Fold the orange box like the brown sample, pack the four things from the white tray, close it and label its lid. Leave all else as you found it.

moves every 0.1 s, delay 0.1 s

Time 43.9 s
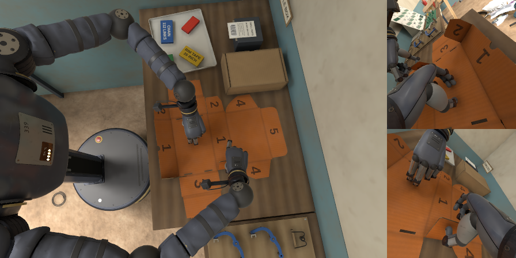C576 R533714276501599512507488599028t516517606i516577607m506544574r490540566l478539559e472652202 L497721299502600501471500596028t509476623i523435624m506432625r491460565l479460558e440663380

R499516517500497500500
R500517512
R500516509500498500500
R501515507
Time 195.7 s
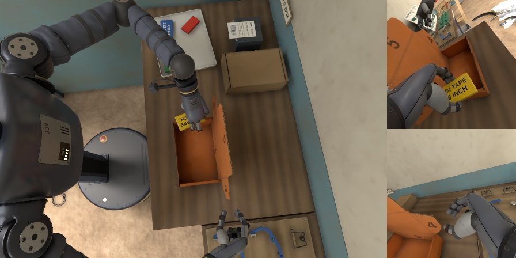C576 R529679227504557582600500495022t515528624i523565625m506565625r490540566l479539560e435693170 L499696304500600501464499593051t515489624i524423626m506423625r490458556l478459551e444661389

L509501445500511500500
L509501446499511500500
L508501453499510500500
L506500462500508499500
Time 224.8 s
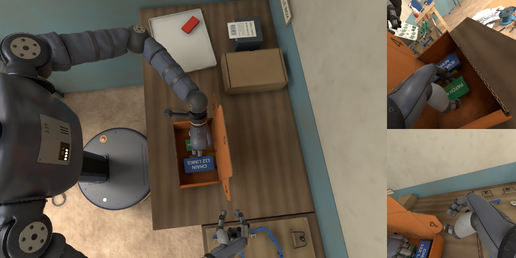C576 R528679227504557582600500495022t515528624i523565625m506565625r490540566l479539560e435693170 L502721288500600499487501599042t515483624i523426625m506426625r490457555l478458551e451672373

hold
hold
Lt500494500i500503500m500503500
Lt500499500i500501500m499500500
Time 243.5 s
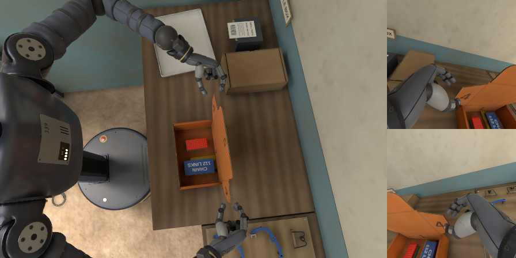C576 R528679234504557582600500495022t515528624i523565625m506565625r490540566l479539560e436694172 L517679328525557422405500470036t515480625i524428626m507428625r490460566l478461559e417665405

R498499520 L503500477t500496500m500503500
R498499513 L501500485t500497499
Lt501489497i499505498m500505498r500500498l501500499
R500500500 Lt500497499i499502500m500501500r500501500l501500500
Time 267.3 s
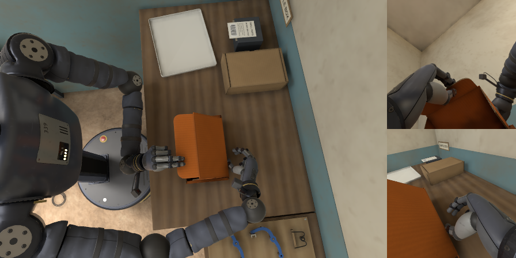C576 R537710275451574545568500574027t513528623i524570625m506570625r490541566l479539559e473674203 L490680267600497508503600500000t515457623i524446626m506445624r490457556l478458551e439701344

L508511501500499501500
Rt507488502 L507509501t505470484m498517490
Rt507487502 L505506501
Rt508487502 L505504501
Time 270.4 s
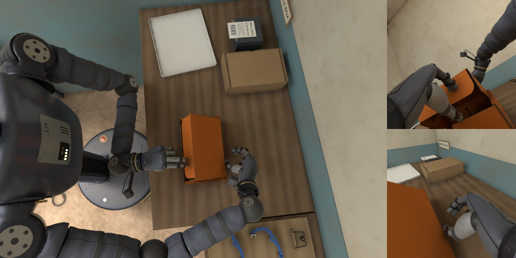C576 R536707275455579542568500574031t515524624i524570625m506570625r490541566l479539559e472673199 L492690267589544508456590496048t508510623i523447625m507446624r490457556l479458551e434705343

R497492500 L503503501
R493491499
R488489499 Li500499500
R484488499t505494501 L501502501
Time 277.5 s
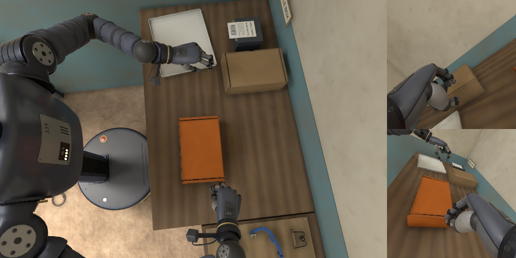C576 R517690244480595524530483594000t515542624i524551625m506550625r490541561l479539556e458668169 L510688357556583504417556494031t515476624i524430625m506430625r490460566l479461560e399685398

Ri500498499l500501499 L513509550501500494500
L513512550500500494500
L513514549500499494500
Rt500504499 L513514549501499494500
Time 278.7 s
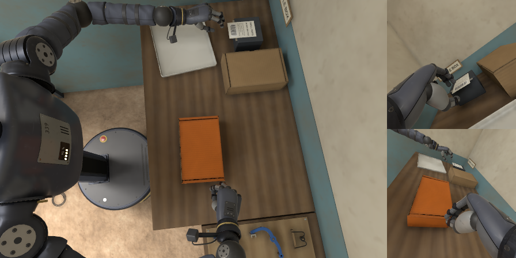C576 R517690244480595524531483594000t515542624i524550625m506550625r490542560l479540555e458668169 L523699407570571506430571493031t515476624i524430625m506430625r490460566l479461560e393678404

hold
L508504500
L517508501501500500500
L522511501
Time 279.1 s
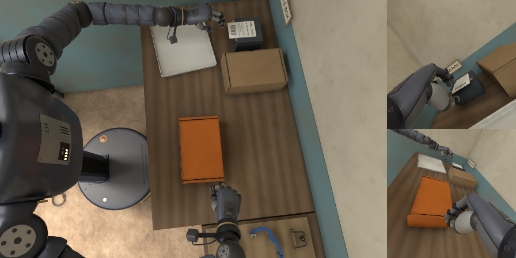C576 R517690244480595524531483594000t515542624i524550625m506550625r490542560l479540555e458668169 L524700407570571506429571493031t515476624i524430625m506430625r490460566l479461560e394679403

L522511501
L520508501
L516505501
L513503501
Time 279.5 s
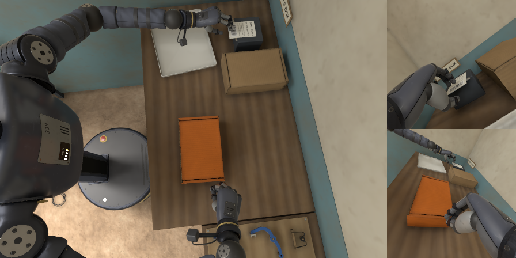C576 R517690244480595524531483594000t515542624i524550625m506550625r490542560l479540555e458668169 L534704407570571507429571494031t515476624i524430625m506430625r490460566l479461560e404681401

L510502501
hold
L502500500
L500500500
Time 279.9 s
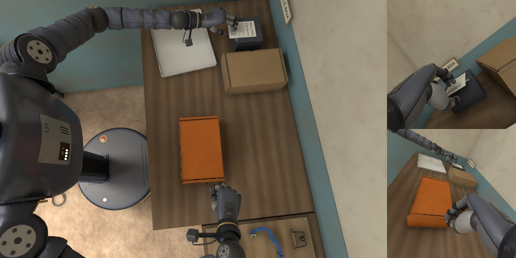C576 R517690244480595524531483594000t515542624i524550625m506550625r490542560l479540555e458668169 L538705408570571507430571494031t515476624i524430625m506430625r490460566l479461560e408680400

hold
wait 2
Lt500495500i500505500m500505500
hold
Lt500495500m500505500
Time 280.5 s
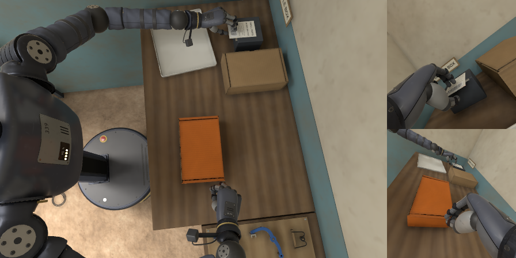C576 R517690244480595524531483594000t515542624i524550625m506550625r490542560l479540555e458668169 L538705408570571507430571494027t515474624i524432625m506432625r490460566l479461560e408681400

Lt500495500i500505500m500505500
Li500505500m500505500
Lt500496500i500505500m500505500
Lt500496500i500505500m500505500
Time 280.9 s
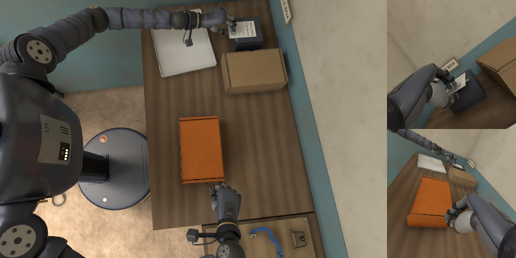C576 R517690244480595524531483594000t515542624i524550625m506550625r490542560l479540555e458668169 L538705408570571507430571494015t515468624i524438625m506438625r490460566l479461560e408681400

Lt500496500i500505500m500505500
Lt500495500i500505500m500505500
Lt500495500i500505500m500505500
Lt500494500i500505500m500500499
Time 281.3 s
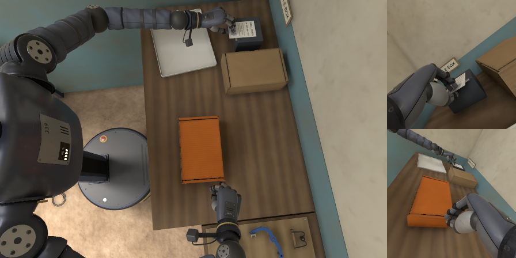C576 R517690244480595524531483594000t515542624i524550625m506550625r490542560l479540555e458668169 L538705408570571507430571494007t515465625i524444626m506443626r490460566l479461560e408681400

Lt500496499i500502500m500502499
Lt500491497i499503498m500505498r500500498l500500499
Li499504498r500500497l500500497
Li499503498
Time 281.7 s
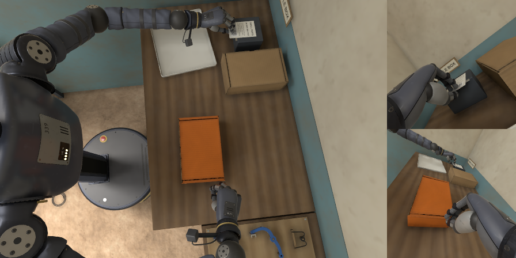C576 R517690244480595524531483594000t515542624i524550625m506550625r490542560l479540555e458668169 L538705408571570507430571494004t515464625i524445626m506444625r490460565l479461559e408681400

Lm500504498r500500497
Lt500492497i499503499l501499498
Lt500491497m500505498r500499498l501499498
Lt500491497i499504499r500499498l501499498
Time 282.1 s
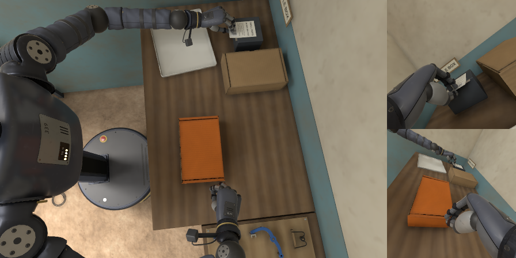C576 R517690244480595524531483594000t515542624i524550625m506550625r490542560l479540555e458668169 L538704408571570507430571494002t516462624i524446625m507444625r490460562l479460556e408681400

Lt500490496i499505498m499506497r500499497l500500498
Lt501489496m499507497l500500498
Lt501488496i499506498r500499497l500500498
hold
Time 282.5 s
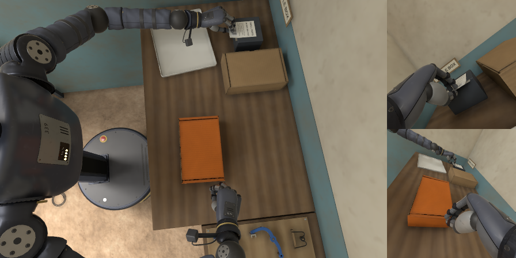C576 R517690244480595524531483594000t515542624i524550625m506550625r490542560l479540555e458668169 L538704408571570507430571494001t515461624i523446625m506444625r490459559l479460554e408681400

Lm500508497r499499498l500499498
hold
hold
L500500499m499508496r500499499l500499499
L499495499
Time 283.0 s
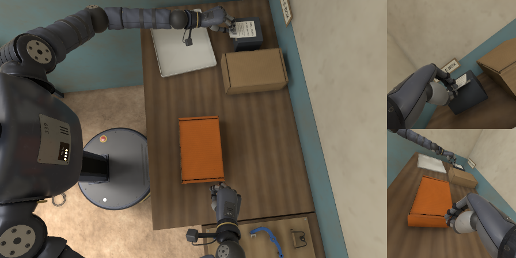C576 R517690244480595524531483594000t515542624i524550625m506550625r490542560l479540555e458668169 L538704408571570507430571494001t516461624i524446625m507444626r490458557l478459552e408681400

L498492499
L497489499i498507497
L496484499
L495480499m499504498
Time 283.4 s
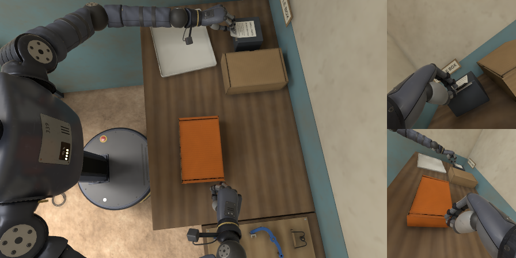C576 R518691244480595524531483594000t515542624i524550625m506550625r490542560l479540555e458669169 L538701407570571507430571494000t516458623i524447625m506447624r490457556l478458551e407679401

L493476500
L490472499
L488469499
L488468498
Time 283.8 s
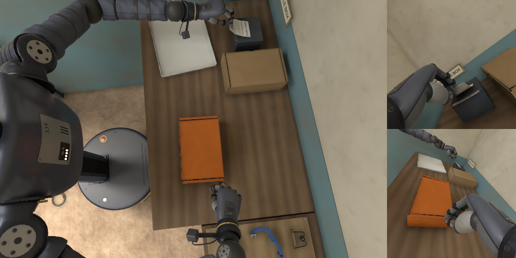C576 R518691244480595524531483594000t515542624i524550625m506550625r490542560l479540555e458668169 L535691407570571507429571494000t515458623i523447625m505447624r490457556l478458551e404673405

L487468494
L487470488e488482509
L488478477e491491505
L489485466e494502500
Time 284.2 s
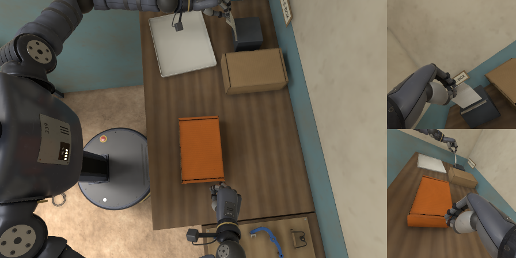C576 R517690244480595524531483594000t515542624i524550625m506550625r490542560l479540555e458668169 L529678405570571507430571494000t515458623i523447625m505447624r490457556l478458551e399665410

L490494458
L492498455
L492501454
L492501454
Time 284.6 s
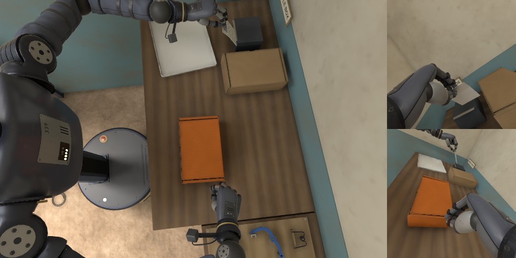C576 R517690244480595524531483594000t515542624i524550625m506550625r490542560l479540555e458668169 L525674388570571507430571494000t515458623i523447625m505447624r490457556l478458551e398669408

L492501454500501500500
L493502454
L493501454e515520485
L492501454e516520483
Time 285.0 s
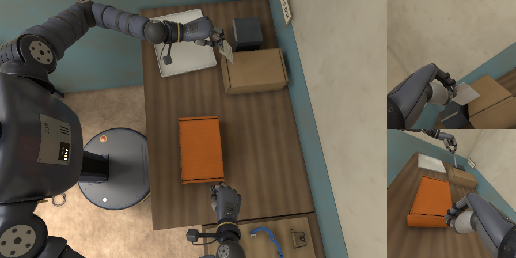C576 R517690244480595524531483594000t515542624i524550625m506550625r490542560l479540555e458668169 L522675368570571507430571494000t515458623i523447625m505447624r490457556l478458551e402679402

L492501454e518521480
L492501454e519522477
L493501454e520522474
L493501454e520521472
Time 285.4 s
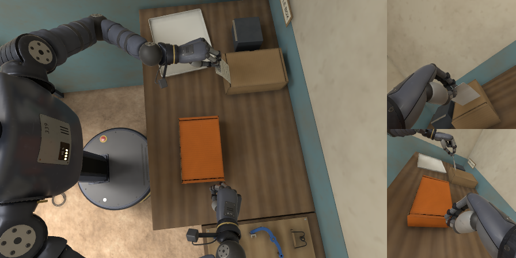C576 R517690244480595523531483594000t515542624i524550625m506550625r490542560l479540555e458668169 L518675349570571506429571494000t515458623i523447625m505447624r490457556l478458551e410688394

L492501453500501500500t501492497i499506497e520520470
L492501454e520519468
L492501454e520518465
L492501454e519516463
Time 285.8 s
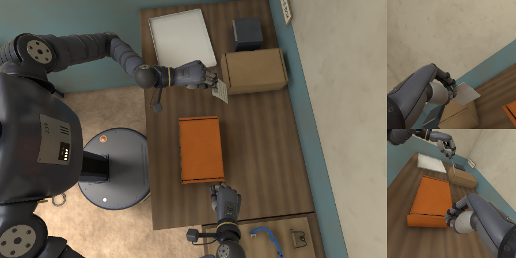C576 R517691244480595523531483594000t515542624i524550625m506550625r490542560l479540555e458668169 L515676329571571506430571495000t515458623i523448624m505447624r490457556l478458551e419696381

L492501454e518514462
L492501454e516512461
L492501454e515510461
L492501454e514508461
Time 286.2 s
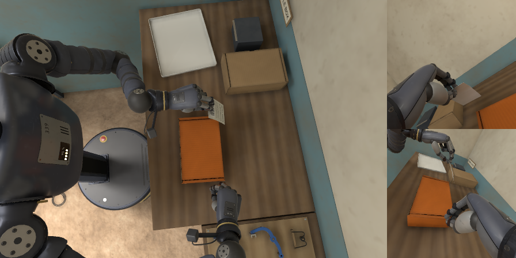C576 R517690244480595524531483594000t515542624i524550625m506550625r490542560l479540555e458668169 L512676309570571506430571495000t515458623i523448624m505447624r490457556l478458551e426703365

L492501454e512506460
L493501456e510505461
L494501462e507503467
L495500470e505501475
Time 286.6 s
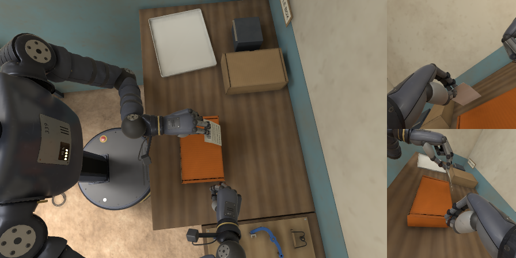C576 R517690244480595524531483594000t515542624i524550625m506550625r490542560l479540555e458668169 L509676290571571506430571495000t515458623i523448624m505447624r490457556l478458551e432705348

L497500483e503500486
hold
hold
hold
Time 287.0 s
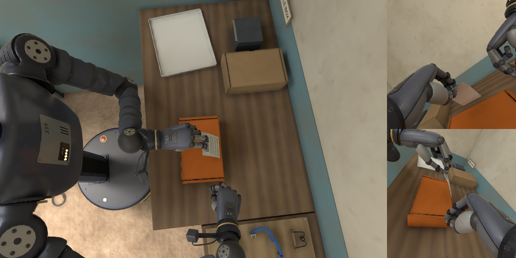C576 R517691244480595524531483594000t515542624i524550625m506550625r490542560l479540555e458668169 L507677281570571506430571495000t515458623i523448624m505447624r490457556l478458551e433705341

hold
L499507500500499500500
L498514500500497500500
L497516501500496500500
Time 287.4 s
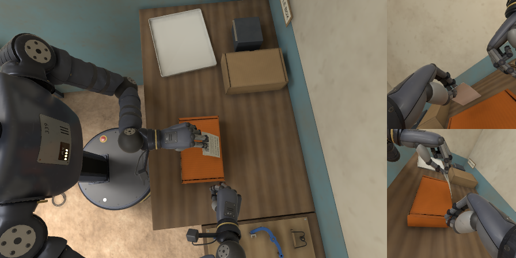C576 R517690244480595524531483594000t515542624i524550625m506550625r490542560l479540555e458668169 L507678281570571506430571494000t515458623i523448624m505447624r490457556l478458551e433706341

L495515500500497499500
L493513499
L491512499500500498500t500492497i498507497m500505498
L490510499500500497500
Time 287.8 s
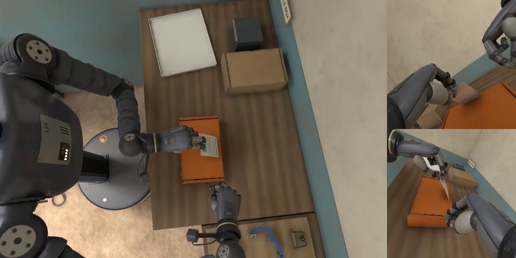C576 R517690244480595524531483594000t515542624i524550625m506550625r490542560l479540555e458668169 L505684281571570509430571492000t515458623i523448624m505447624r490457556l478458551e428708341

L489511499500500497500
L489512499501500496500
L489513499501500495500
L490513499501500495500e491503508
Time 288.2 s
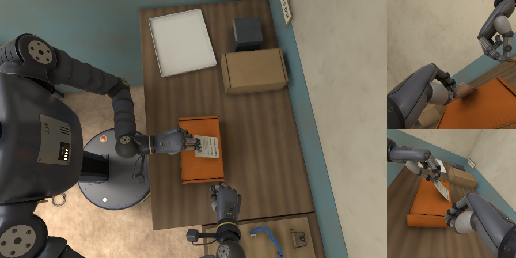C576 R517690244480595524531483594000t515542624i524550625m506550625r490542560l479540555e458668169 L501689281574566510434575492000t515459623i523448624m506447624r490457556l478458551e423711343

R500500502 L491513499501500496500e493502508
R500501509 L493513499500500495500
R501502518500499500500 L494513499500500495500
R501503523 L494512500501500496500
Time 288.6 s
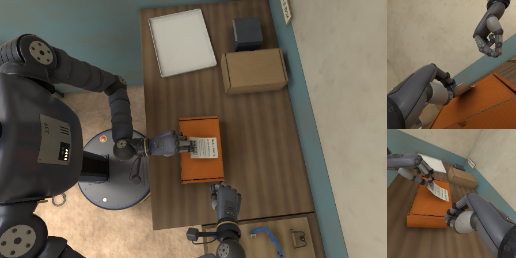C576 R517691245480595524531483594000t515542624i524550625m506550625r490542560l479540555e458669170 L497694280579561510440579493000t515459623i523448624m506447624r490457556l478458551e419712346

R501503524500499500500 L495511500501500496500
R500503523 L496510500500500496500
R500503523500499500500 L497509499500500497500
R501503523 L497509500500500498500
